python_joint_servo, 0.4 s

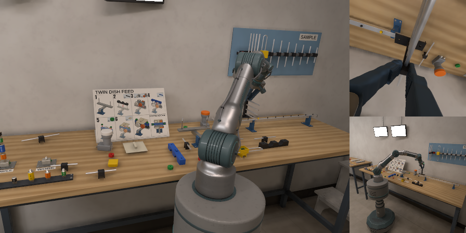R joints 69 41 62 26 58 -58, 384 -676 222, 47 -18 -87, 36 93 1, 15. Torso joints 164. Base. Camera -517 712 631, 71 -63 -33, -65 -76 5
arm.servo_j([1.212, 0.723, 1.082, 0.457, 1.021, -1.019])
arm.gripper.move(0.015)
torso.move(0.164)
base.move(0.000, 0.000, 0.000)

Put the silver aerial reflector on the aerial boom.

arm.servo_j([1.204, 0.735, 1.094, 0.468, 0.991, -1.027])
arm.gripper.move(0.000)
